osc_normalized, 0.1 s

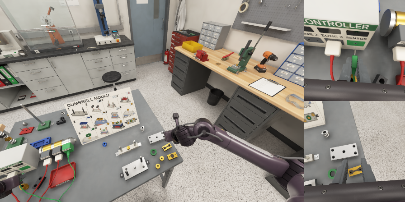R 479 -143 168, 56 11 -82, 18 -98 0, 28. L 361 660 59, 57 20 -80, 34 -94 0, 12. Base. Camera 137 -6 757, 73 -7 -68, -10 -100 0

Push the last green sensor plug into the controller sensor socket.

[0.000, 0.000, 0.000, 0.000, 0.000, 0.000, 0.50, 0.033, 0.015, -0.002, 0.000, 0.000, 0.000, 1.00, 0.000, 0.000, 0.000]
